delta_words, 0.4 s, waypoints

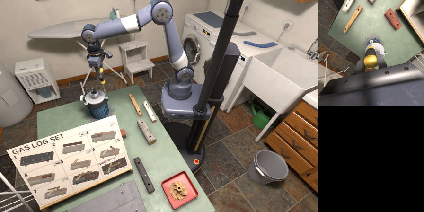R -299 588 771, 0 100 0, -8 0 -100, 31. Base. Camera 1724, 3 74 68, 100 -5 0

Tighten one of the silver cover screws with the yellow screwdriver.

R left 2 away 2 ccw 55 close 9 B500500500
